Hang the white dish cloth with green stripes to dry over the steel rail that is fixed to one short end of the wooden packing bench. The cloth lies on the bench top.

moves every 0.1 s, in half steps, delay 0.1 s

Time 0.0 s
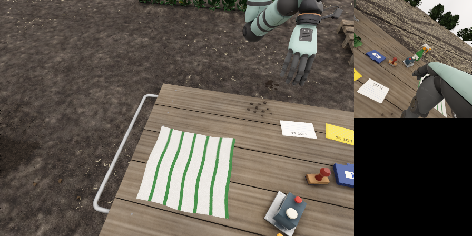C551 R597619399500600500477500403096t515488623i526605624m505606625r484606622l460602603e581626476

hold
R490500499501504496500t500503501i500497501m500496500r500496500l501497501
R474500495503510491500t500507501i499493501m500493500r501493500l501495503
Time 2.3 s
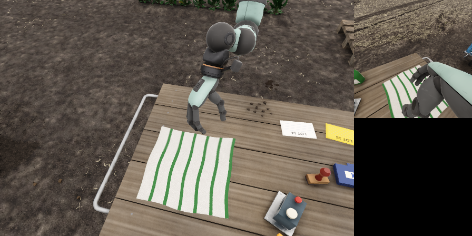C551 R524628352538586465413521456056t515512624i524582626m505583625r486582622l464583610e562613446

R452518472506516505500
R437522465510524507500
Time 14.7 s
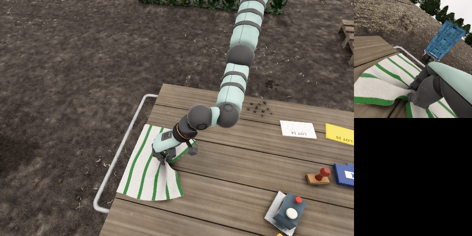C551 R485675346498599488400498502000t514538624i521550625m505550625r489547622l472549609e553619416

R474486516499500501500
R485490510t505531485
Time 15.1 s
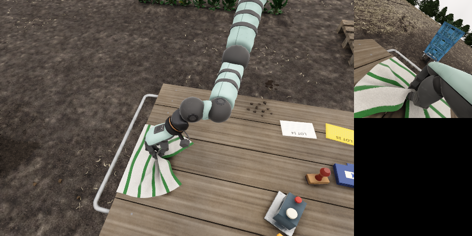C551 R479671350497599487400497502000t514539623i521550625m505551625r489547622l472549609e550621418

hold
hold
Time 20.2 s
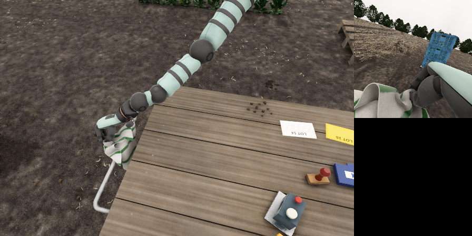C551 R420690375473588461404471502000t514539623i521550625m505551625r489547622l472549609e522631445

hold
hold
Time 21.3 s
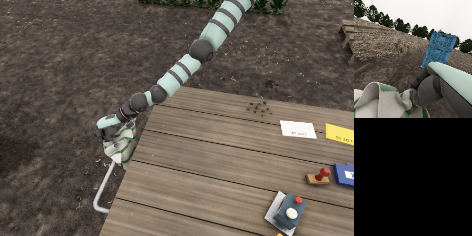C551 R419691376473588461404471502000t514541623i521553626m505555626r489556624l470556611e522630445

R500506500t500457496l495525494
R499506501t500480496i502519496m500516497r499513497l498510496
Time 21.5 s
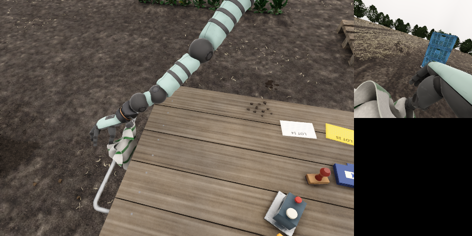C551 R419691376473588461404471502065t515508627i524587629m505590629r485590626l463588609e521629444

R497506500m500507498r499509497l499507497
R497500500l499507497
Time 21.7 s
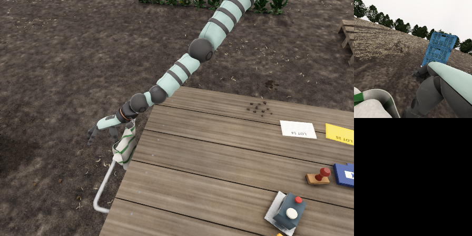C551 R419692376473588461404471502096t515490624i526603625m505602627r484600624l462595607e521629444

R496482504501498499500l499505497
R496462510r500501500
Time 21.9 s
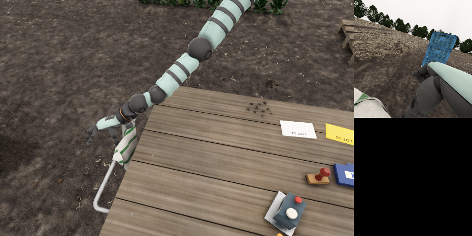C551 R419692375472588460404471502096t515488623i526604625m505606626r484605622l461600604e520628444

R492446512503496497500
R495442511503496497500
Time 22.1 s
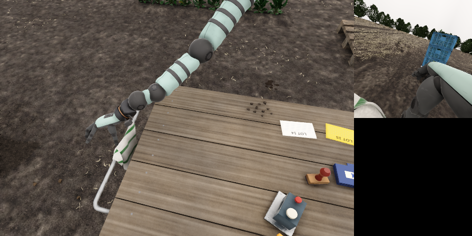C551 R418688377473588461404472501096t515488623i526604625m505606626r484607621l461599605e522631446

R493438513504496498500
R498436517506494497500
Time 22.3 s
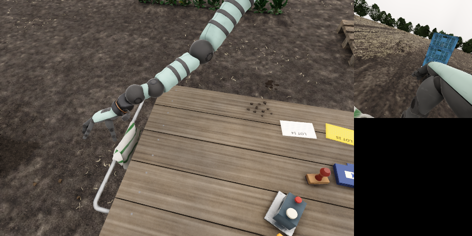C551 R417681378475589461404473500096t515488623i526604625m505606626r484607622l461599605e522633448

R501428523507492498500
R507424531507492498500
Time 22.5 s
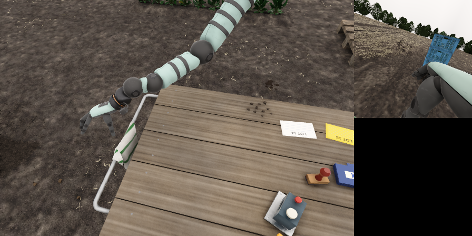C551 R417674380477590463404474497096t515488623i526604625m505606626r484607622l461599605e522634450

R511424535508492500500
R508426532507492501500
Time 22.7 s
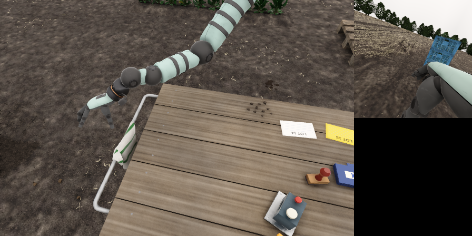C551 R418666383478591465404474493096t515488623i526604625m505606626r484607622l461599605e523636452

R506442525506494500500
R505460518506496500500
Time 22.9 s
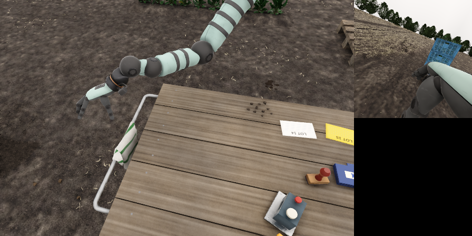C551 R419659386479592466404474490096t515488623i526604625m505606626r484607622l461599605e523637453

R503478508
hold
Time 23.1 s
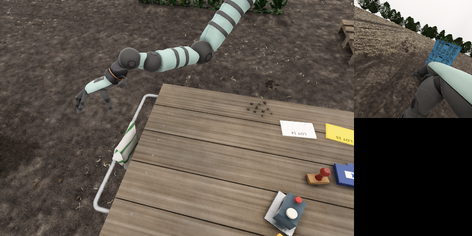C551 R420653389479593468404474487096t515488623i526604625m505606626r484607622l461599605e523637453

hold
hold
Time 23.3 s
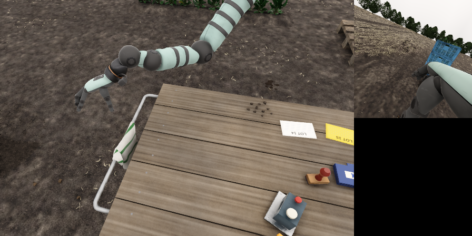C551 R420652390479593468404474487096t515488623i526604625m505606626r484607622l461599605e522637453

hold
hold
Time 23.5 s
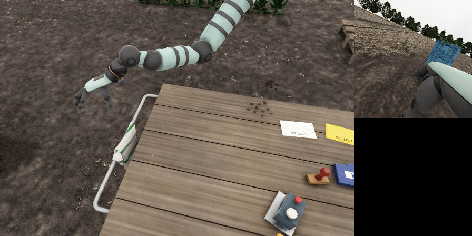C551 R420652390479593468404474487096t515488623i526604625m505606626r484607622l461599605e522637453

hold
hold
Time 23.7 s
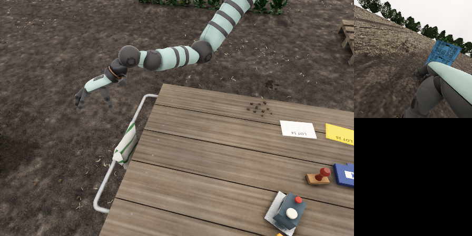C551 R420652389479593468404474487096t515488623i526604625m505606626r484607622l461599605e522637453

hold
hold
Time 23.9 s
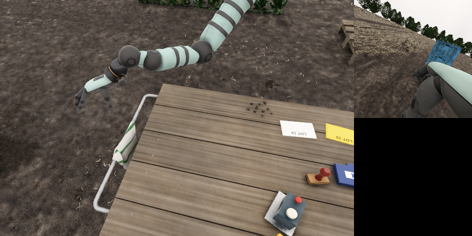C551 R420652389479593468404474487096t515488623i526604625m505606626r484607622l461599605e522637453

hold
hold
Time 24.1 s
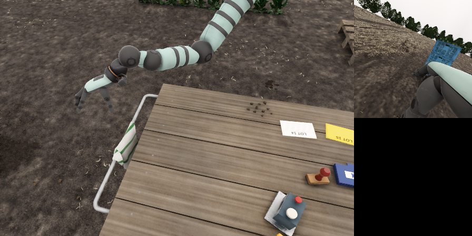C551 R420652389479593468404474487096t515488623i526604625m505606626r484607622l461599605e522637453

hold
hold
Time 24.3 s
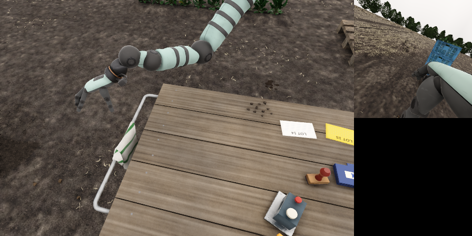C551 R420652389479593468404474487096t515488623i526604625m505606626r484607622l461599605e522637453

hold
hold
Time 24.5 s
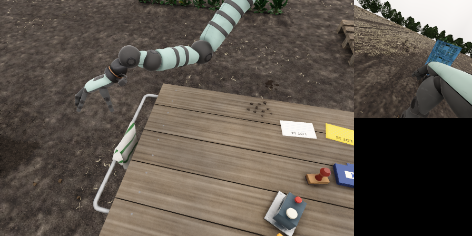C551 R420652389479593468404474487096t515488623i526604625m505606626r484607622l461599605e522637453

hold
hold
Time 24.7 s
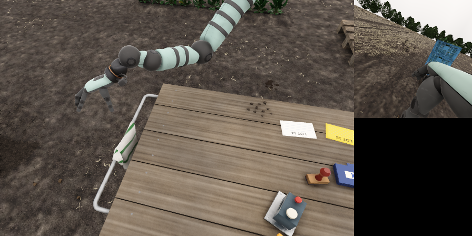C551 R420652389479593468404474487096t515488623i526604625m505606626r484607622l461599605e522637453

done
